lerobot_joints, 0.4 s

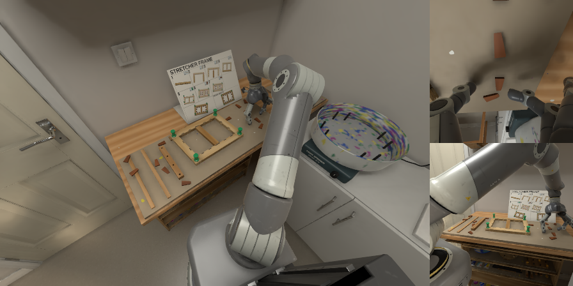R joints 44 49 30 71 -65 93 38, 598 -351 48, -23 -17 -96, 29 -95 10, 64, tips 0 -65 176, 30 122 159, 0 22 160, -30 122 159. Torso joints 707. Camera 11 130 690, 59 -22 -78, -35 -94 0
{"j1.pos": 44.2, "j2.pos": 49.4, "j3.pos": 30.4, "j4.pos": 70.7, "j5.pos": -65.2, "j6.pos": 92.7, "j7.pos": 37.7, "grip.pos": 42, "thumb_x.pos": 0.0, "thumb_y.pos": -65.4, "thumb_z.pos": 175.9, "index_x.pos": 30.3, "index_y.pos": 122.2, "index_z.pos": 158.9, "middle_x.pos": 0.0, "middle_y.pos": 22.0, "middle_z.pos": 159.6, "ring_x.pos": -30.3, "ring_y.pos": 121.8, "ring_z.pos": 159.1, "t1.pos": 706.6}

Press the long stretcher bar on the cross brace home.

{"j1.pos": 45.2, "j2.pos": 49.6, "j3.pos": 32.8, "j4.pos": 70.6, "j5.pos": -62.7, "j6.pos": 87.9, "j7.pos": 39.5, "grip.pos": 37, "thumb_x.pos": 0.0, "thumb_y.pos": -56.6, "thumb_z.pos": 175.6, "index_x.pos": 30.3, "index_y.pos": 124.8, "index_z.pos": 156.5, "middle_x.pos": 0.0, "middle_y.pos": 22.8, "middle_z.pos": 159.8, "ring_x.pos": -30.3, "ring_y.pos": 124.2, "ring_z.pos": 157.0, "t1.pos": 706.7}
